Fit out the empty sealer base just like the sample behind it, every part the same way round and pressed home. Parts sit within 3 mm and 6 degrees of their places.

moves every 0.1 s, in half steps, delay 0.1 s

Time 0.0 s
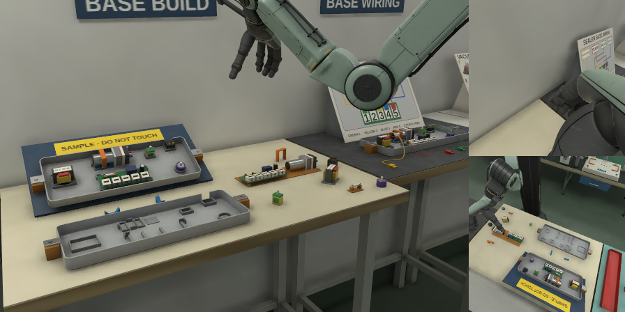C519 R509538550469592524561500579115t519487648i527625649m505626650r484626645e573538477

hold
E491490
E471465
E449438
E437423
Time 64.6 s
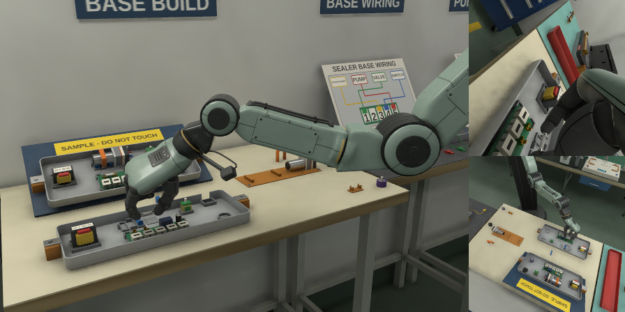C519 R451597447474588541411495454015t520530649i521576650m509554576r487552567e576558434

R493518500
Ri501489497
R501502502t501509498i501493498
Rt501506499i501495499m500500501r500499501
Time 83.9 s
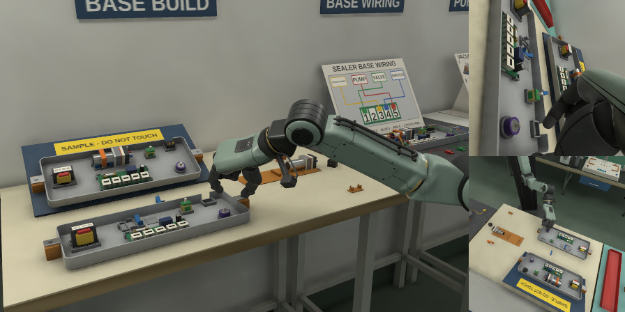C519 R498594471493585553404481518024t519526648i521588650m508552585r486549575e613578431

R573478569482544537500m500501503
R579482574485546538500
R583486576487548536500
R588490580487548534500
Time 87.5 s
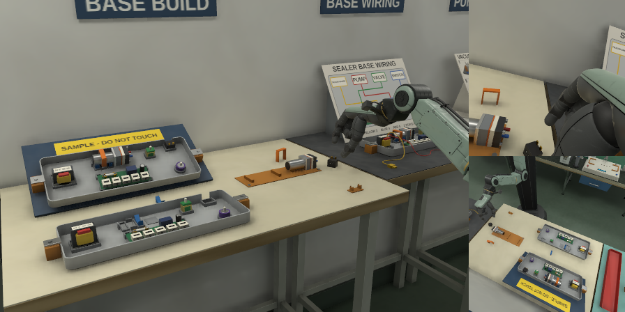C519 R576593546461590519475470592033t519520649i520592650m508552590r486549579e639582434

R503500508515450482500
R502500506515448482500
R502500506514446485500
R503500508516442484500
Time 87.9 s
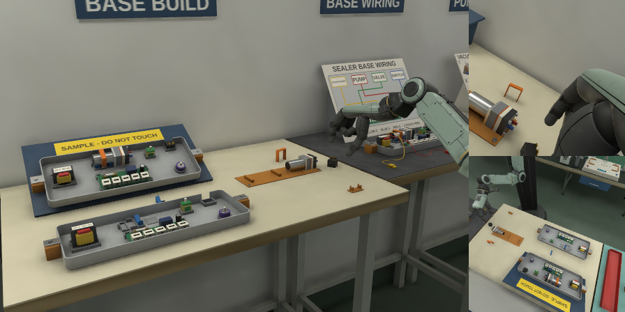C519 R576593547466593516443466575033t519520649i520592650m508552590r486549579e638582441

R503500508516442481500
R503500508517442483500
R505500507518442485500
R505502507518442485500
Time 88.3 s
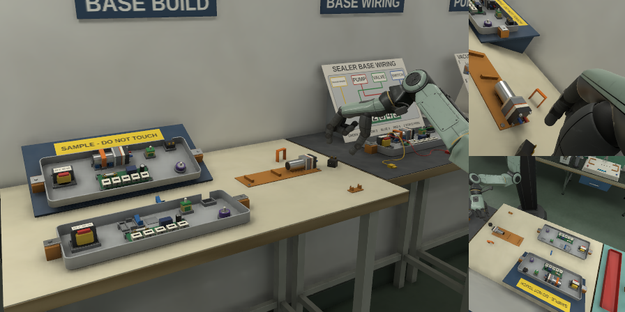C519 R577593549472595515411468532033t519520649i520592650m508552590r486549579e636578457

R505502507521442485500
R503502505524442488500
R505504504523442491500
R506506505524442493500
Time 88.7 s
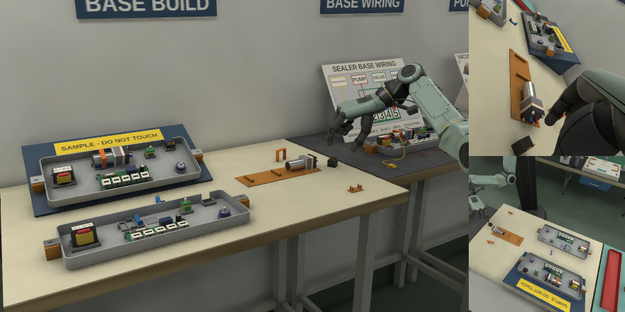C519 R578593550473594519404475490033t519520649i520592650m508552590r486549579e635575467

R506504505524444496500
R505504504523446498500
R505504504523450501500
R505504504520454503500
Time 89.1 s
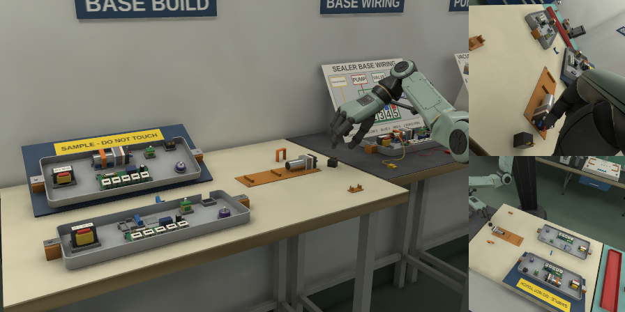C519 R579594551465590525420485442033t519520649i520592650m508552590r486549579e634569478

R505504504517462503500
R503504505514470502500
R502504503510474503500
R502502503507480503500
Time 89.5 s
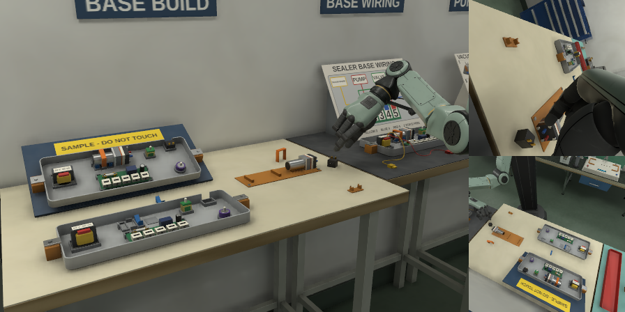C519 R580595552455586525440491421033t519520649i520592650m508552590r486549579e633566483

R503500500506488501500
R501500502
hold
hold
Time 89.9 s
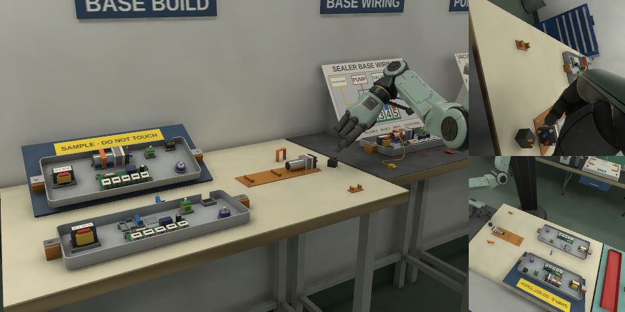C519 R580595552452585524446493416033t519520649i520592650m508552590r486549579e633565484

hold
R482506495t500505500i500497500
R467514491t500506500i500496500
R466524490t500506500i500496500
R473530492t500505499i500496500
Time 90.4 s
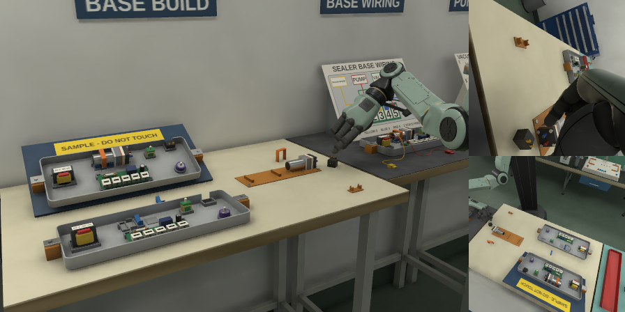C519 R576597551452585524446493416027t520525649i520589650m508552590r486549579e631566483

R482532495t500505499i500496500
R493530497500502500500t500504500i500496500
R499524498i500496500
R499514498t500502500i500496500
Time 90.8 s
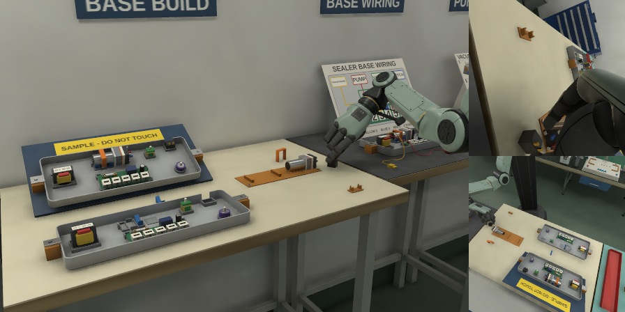C519 R572604550453585524445493417019t520530648i520585650m508552590r486549579e630567482

R500506500t499504500i500496500
R500502500t500504500i501496500
Rt500504500i501496500
Rt500504500i500496500
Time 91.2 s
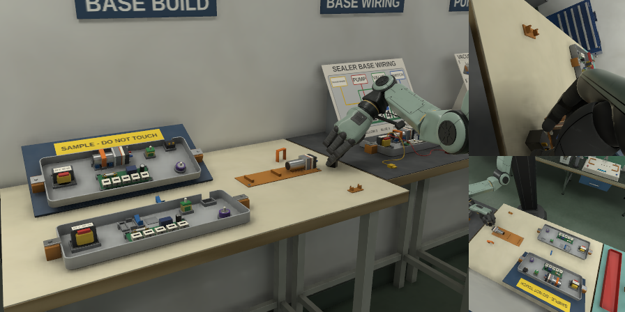C519 R572605551453585524445493417013t519534649i521580650m508552590r486549579e630567482

Rt500504500i500496500
Rt500504500i500496500
Rt500504500i501496500
Rt500501500i501496500
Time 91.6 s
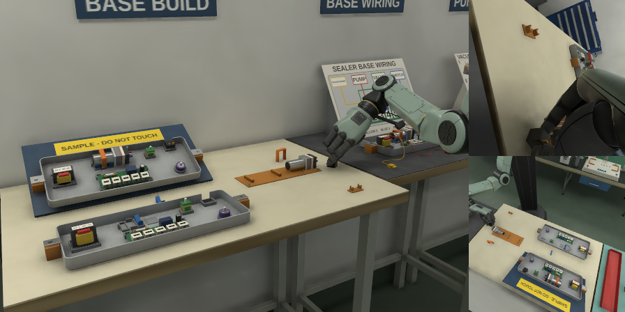C519 R572605551453585524445493417007t520538649i521575650m508552590r486549579e630567482

Rt500504499i500496499m500500499
Rt501510497i501491497m500500496r500500497
Rt501515495i502486495
Rm500500496r500500496
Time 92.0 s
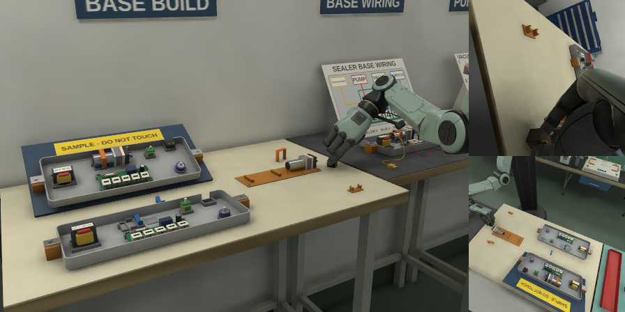C519 R572605550453585524445493417005t520539649i521574650m508553588r486549579e630567482

R500498500t501515496i502486496m500500496r500500497
R499486498m500500496r500500497
R495472496500502500500m500500496r500500497
R485458489500510500500m500500496r500501497
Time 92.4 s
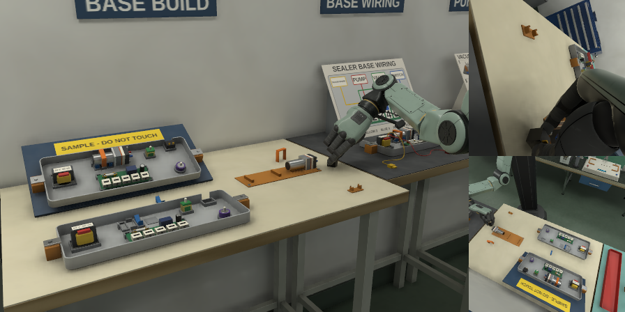C519 R572603550453585524445493417004t519540649i521573650m508553582r486549574e630567481

R473452480500518500500
R454450466500528500500m500500497r500501497
R435454453500540500500m500501497r500501497
R420462442501550502500
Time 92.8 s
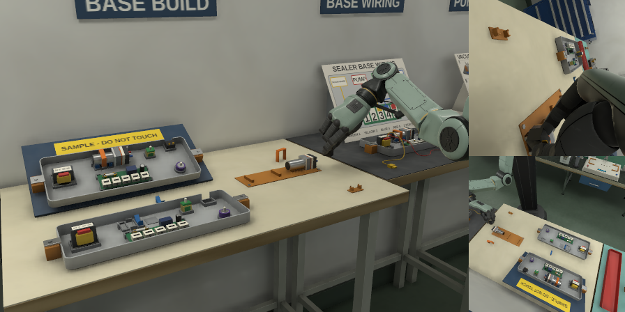C519 R565593545458585532431494428004t519540649i521574650m509553578r486550570e628572472

R410470434501556502500m500501498r500501498
R412478435500554503500
R420486442500550503500
R423490446501548502500
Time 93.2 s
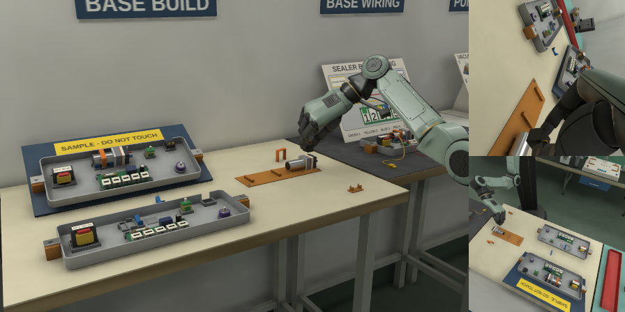C519 R549587533473585544410494457004t519540649i521574650m509554576r486551568e626577458

R425492450501546502500
R428496450501544502500
R428498450503544500500
R427498451503544500500
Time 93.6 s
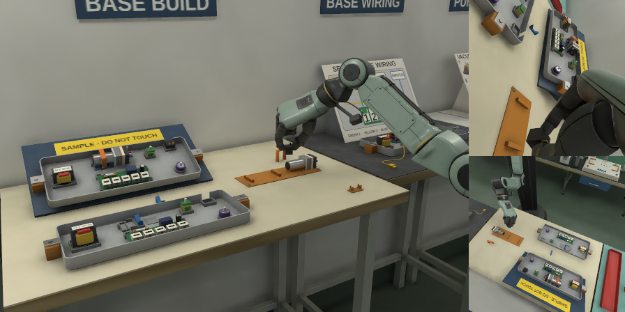C519 R533585522490585551401494491005t519540649i521574650m509554576r486551567e622579448

R427500451501544502500
R423502449500544500500
R420504449502546499500
R422504448503546500500
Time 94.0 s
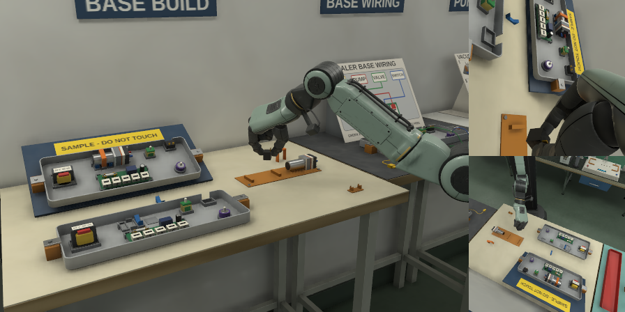C519 R516586510511585551405494530005t519540649i521574650m509554576r486551567e607575443

R423506449501546502500
R425508453500546500500
R433508457500540500500
R441510461500536500500
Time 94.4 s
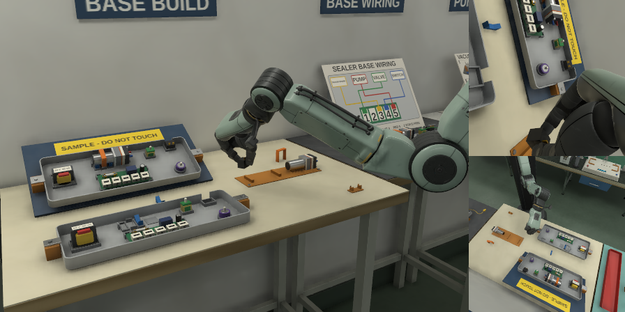C519 R501587500526585546419494558005t519540649i521574650m509554576r486551567e592569440

R446512465500534500500
R452514470501528502500t502514495r500501500
R459518473500524503500
R463520475498522501500
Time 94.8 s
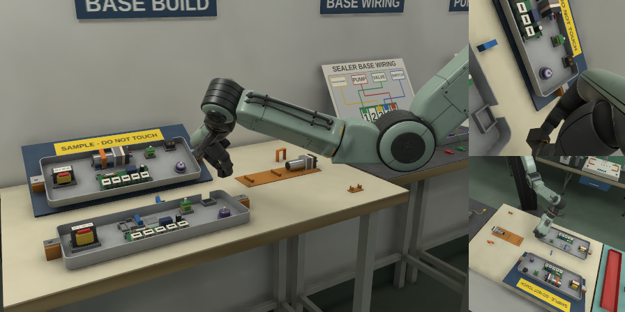C519 R489590491538585537439493579004t519540648i521574650m509554576r486552567e571554437

R466524480500520500500
R471530484500516500500
R480534485498512501500
R490530492
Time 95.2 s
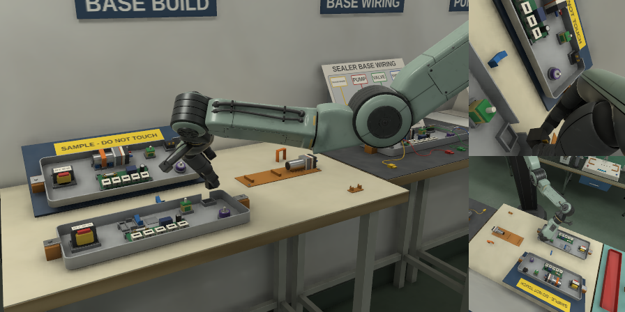C519 R482596486544585531451493587004t519540648i521574650m509554576r486552567e560542436

R496522498498502501500
hold
R500502500
hold
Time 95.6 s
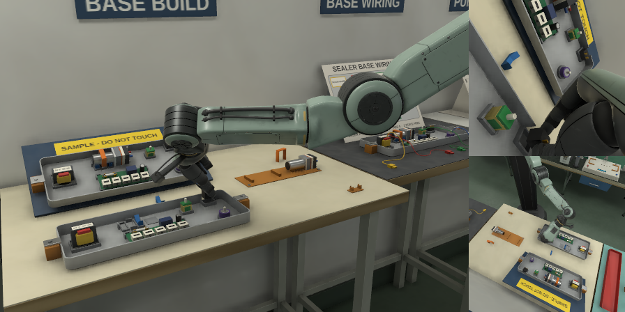C519 R481600485544585529453494588004t519540648i521574650m509554576r486552567e559540436

hold
R502504499502500499500
R500506497503498498500
R499510498
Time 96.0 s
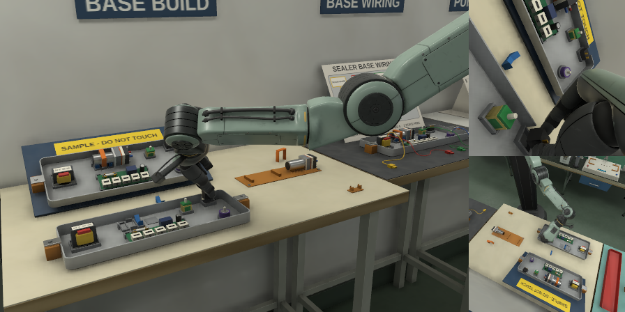C519 R481601485544585530453494588004t519540648i521574650m509554576r486552567e559540436

R499512498
R500512500
R500512500t503514496
R500514500
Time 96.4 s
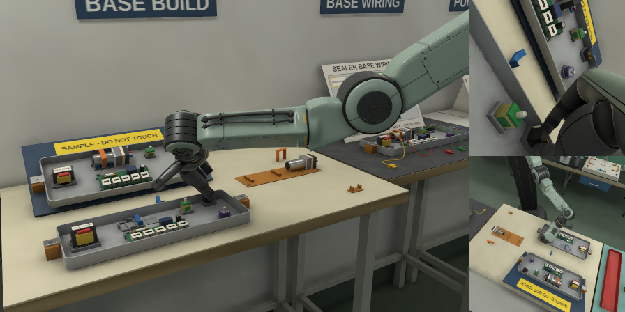C519 R481604485544584531452493587004t520540648i521574650m509554576r486552567e558539435

R500512500
R500508500
R500508500500500500500
hold
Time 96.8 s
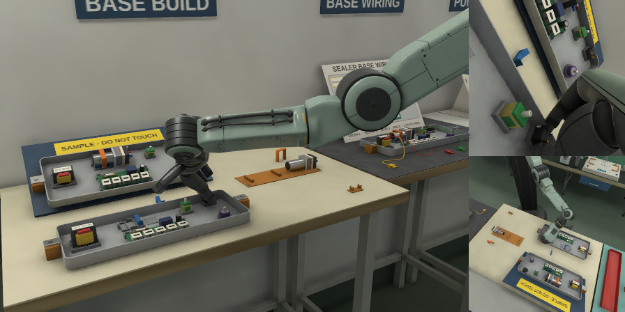C519 R481605485544584531452493587004t520540648i521574650m509554576r486552567e557538435

hold
R498502501
hold
hold
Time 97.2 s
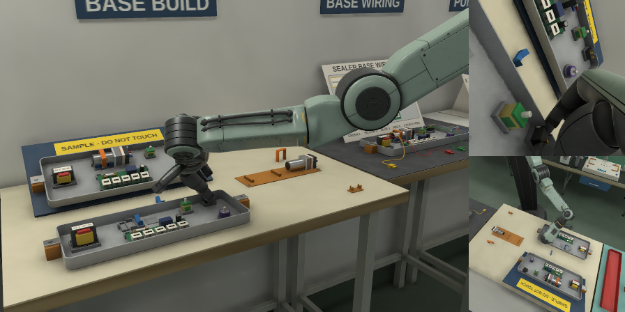C519 R481605485544584531452493588005t520540648i521574650m509554576r486552567e557538435

hold
R500500500
hold
hold
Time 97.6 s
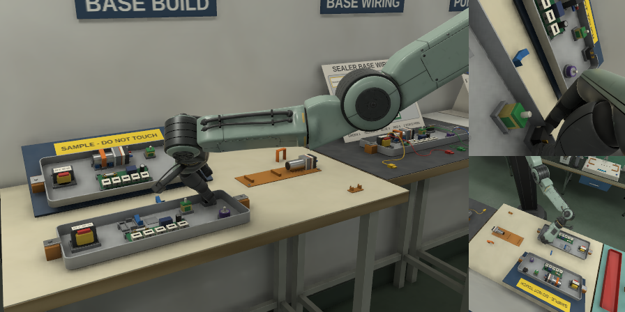C519 R481604485544584531452493588005t520540648i521573650m509554576r486552567e558538435

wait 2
R500502500t501507498i501493498
R500506500t499500500i500499500
Rt500499500i500501500
R502506499
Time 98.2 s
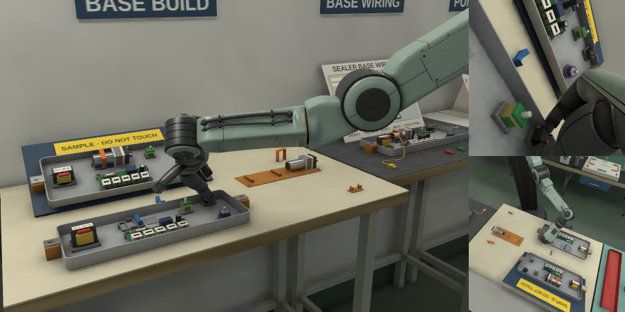C519 R481605485544584531452493587006t519539648i521575650m509554576r486552567e557538435

Rt501499500i500501500
Rt501499500
Rt501495500i499504500m500500501r500500501
Rt501491500i499508499m500500502r500498505
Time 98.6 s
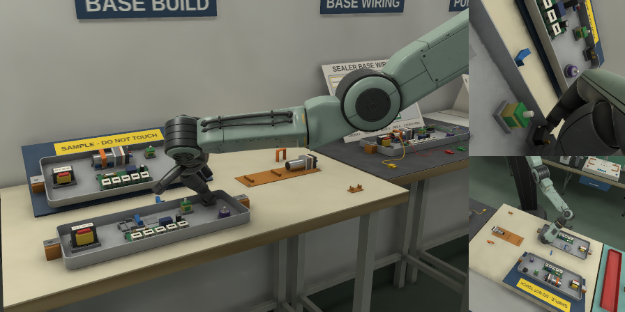C519 R481605485544584531452493587008t519538648i521576650m509554576r486552567e558538435

Rt501490500i499508499m500498508r500499506
Rt500495501i499504500m500499505r500499506
Rm499499509r500499506
Ri500499500m499500503r500498505
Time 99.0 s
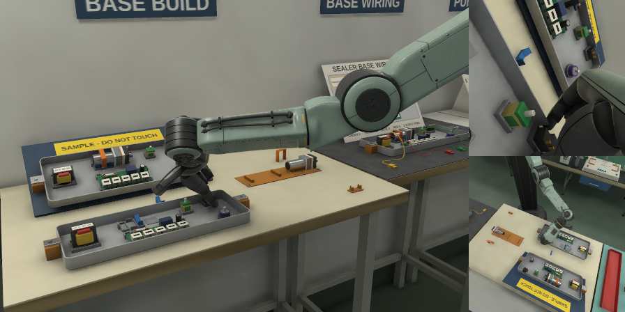C519 R481605485544584531452493587020t519529648i520584650m509553582r486551573e558538435

R500500500m500500503r500498504
R500498500m500500503
Rt500500499i500499500m500500503
R500496500m500500503r500500501
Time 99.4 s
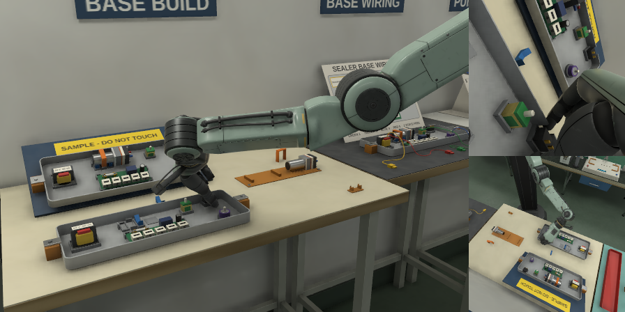C519 R481605485544584531452493587020t519529649i520584650m508552587r486548579e558538435

R500492500
R500488500t500501500
R500482500
R499474496
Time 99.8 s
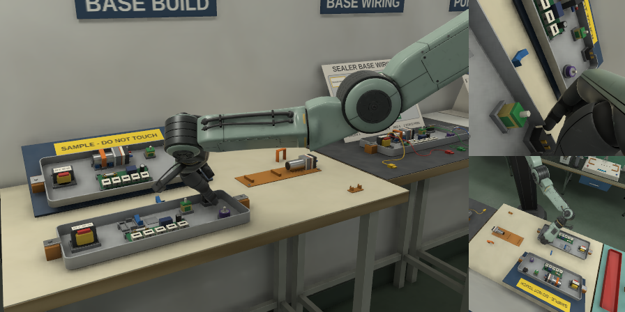C519 R481604485544584531452493587019t519529648i520583650m508552589r486548580e558539435

R497468485
R492466471
R491470467
R494480470
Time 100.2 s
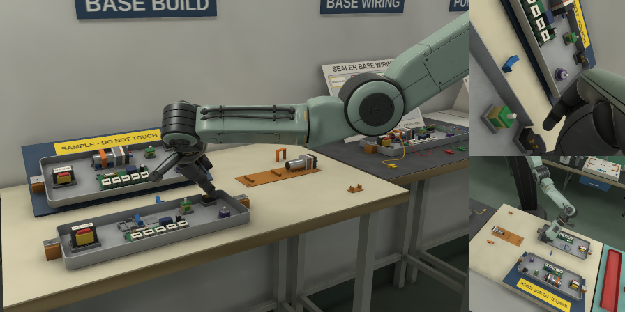C519 R480597482544584531452493587018t520530648i520583650m508552589r486548580e558540433

R495490479
hold
hold
hold
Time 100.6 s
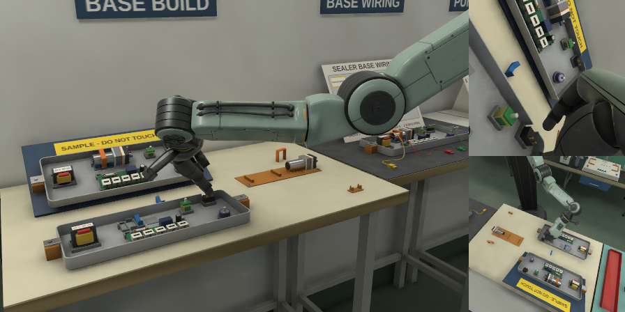C519 R479594477544584531452493587018t520530648i520583650m508552589r486548580e558539431

hold
R494492502498500504500t500497500i500502500
R489486505495498511500t500493500i500506500
R482486510491496519500t500490500i500509500
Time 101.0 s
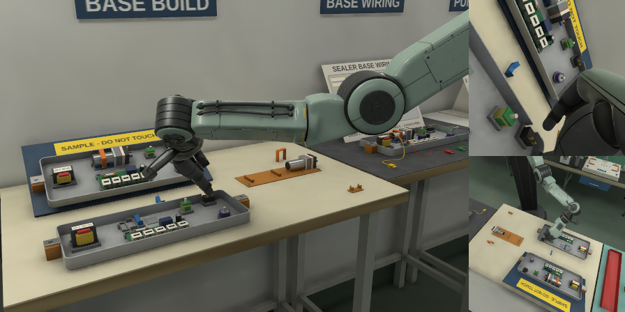C519 R478593477542585530452493587020t519528648i520584650m508552589r486548580e558540432

R478490513490494527500t500489500i499510500
R472492515488492535500t500489500i499510500
R467494519487492544500t500493500
R461498520483490546500i500504500
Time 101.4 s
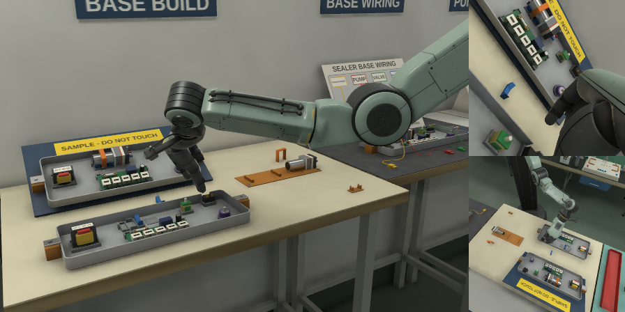C519 R471591480520595524450489586040t519515649i519597650m508552589r486548580e565548435

R462506522481488545500
R463512521477490541500
R468514520473492531500
R473514517475494523500
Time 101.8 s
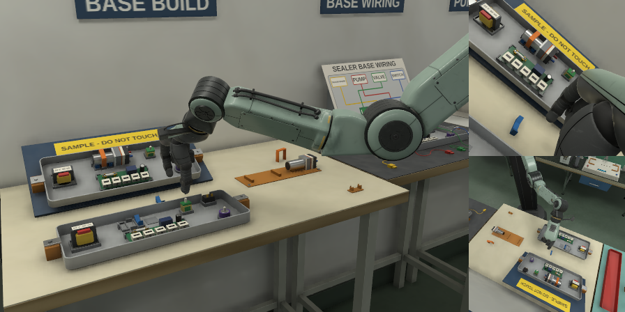C519 R463593483491599511447486584043t519513648i519599650m508552589r486548580e571554440

R478514513477496516500
R484514509481496511500
R490510507485498506500
R495504503492498503500
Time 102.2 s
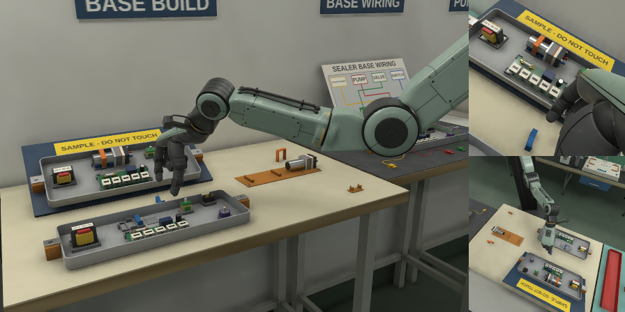C519 R457596485479598493446494584043t519513648i519599650m508552589r486548580e572553446

hold
hold
hold
R495504506t500505500i500496500
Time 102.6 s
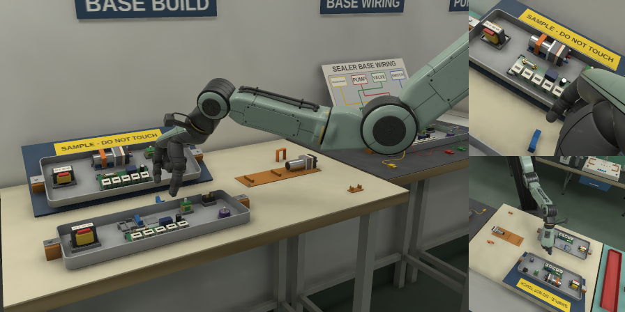C519 R456596486478597490445496583043t519513648i519599650m508552589r486548580e572553447

R489506512t500508500i500493500
R486512515t500511500i500490500
R485518513t500501500i500499500
R488520511t501504500i501495500m500500499r500500499
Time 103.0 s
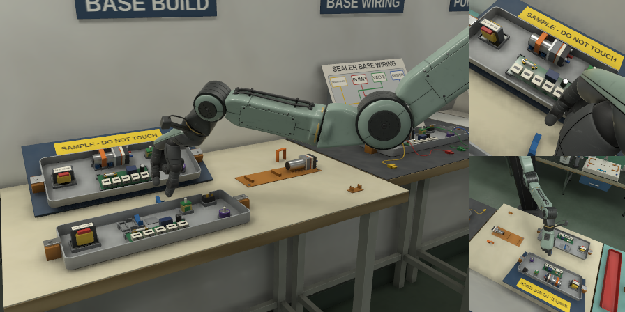C519 R454598488478597490445496583030t519522649i519591650m508552589r486548580e570551448

R494522509t500499500i500498500m500500501r500501500
R496522505t500503500i500495500r501500500
R497520502t500499500i500499500r500500501
R500518500500502500500t500506499i500494499m500500499r500500499
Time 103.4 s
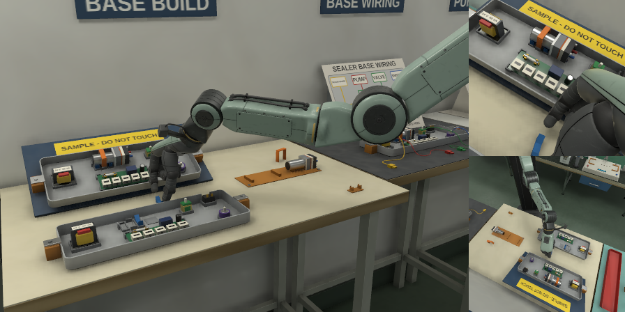C519 R452603490478597490445496583028t520523649i520588650m508552590r487549580e568548449

R500516500t500501500i500499500m500501500r499500500
R500514500
R500508500t500504500i500495500m500500499r500500499
Rt500501500i500499500m499500500r501500500
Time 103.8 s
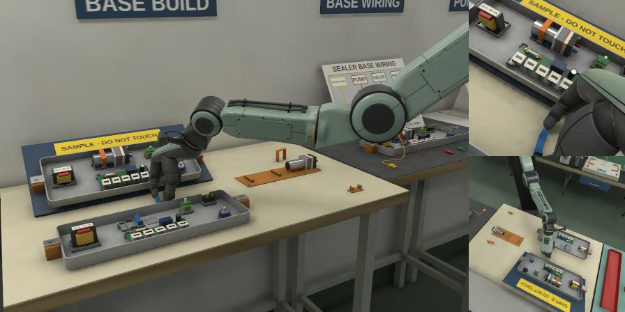C519 R452606490478597490446496584026t520524648i520587650m508553589r486549580e568548449

Rt500503500i500497500
Rt500499500i500503500m500500501r500500501
R501502502
hold
hold
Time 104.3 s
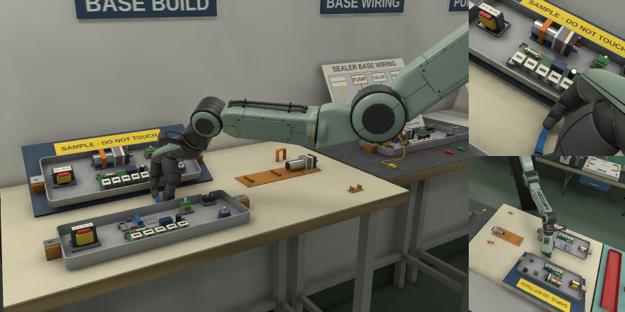C519 R452606490478597490446496584023t520526648i520585650m508552590r487549580e568548449

Rt499503500i500497500
Rt499504500i500496500
Ri500496500
Rt499504500i500496500
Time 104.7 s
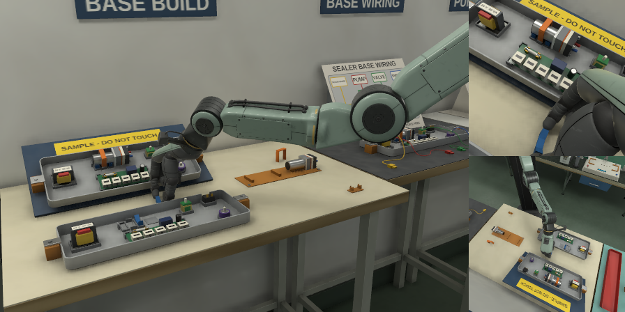C519 R452606490478597490446497584021t520528649i520583650m508552590r487549580e568548449

Rt499504500i500496500
Rt499504500i500496500
Rt499505500i500495500
Rt499503499i500498499
Rt500508498i501493498m500500498r500500498
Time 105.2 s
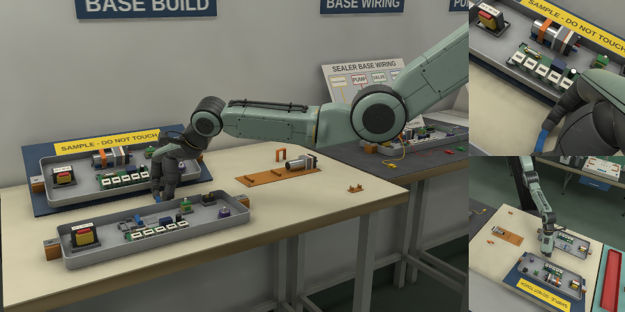C519 R452606490478597490446497584018t520529649i520580650m508552590r487549580e568548449

Rt501514497i502489497m500499496r500500496
Rt501515497i502488497
Rt501515497i502488497m500500496r500500496
Rm500500496r500500497
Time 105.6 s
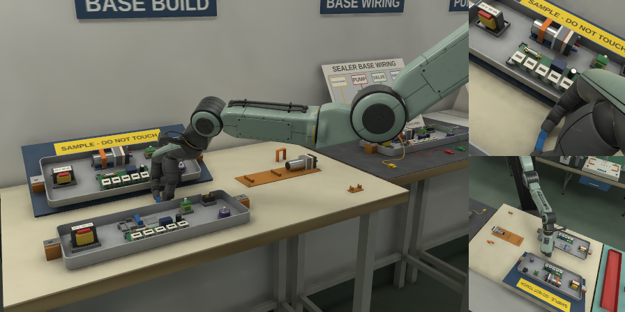C519 R452606490478597490446497584015t520531649i521578650m508552586r487549576e568548449

Rm500500496r500500497
Rm500500496r500501497
hold
Rm500500496r500501497
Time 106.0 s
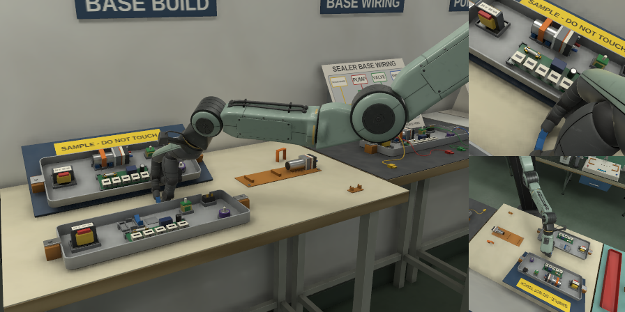C519 R452606490478597490446497584015t520531649i521578650m508552581r487549572e568548449

hold
Rm500501497r500501497
R498494501
R497482500
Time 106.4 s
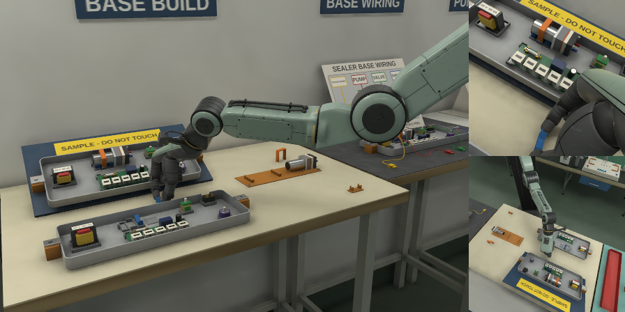C519 R452606490478597490446497584015t520531649i521578650m508552577r487550569e568548449

R495466493501500502500t501510498i501492498m500501499r500501499
R495452482502502503500t500506499i500495499
R486452463506504505500m500501500
R474458435512506506500t501507499m500500501r500500501
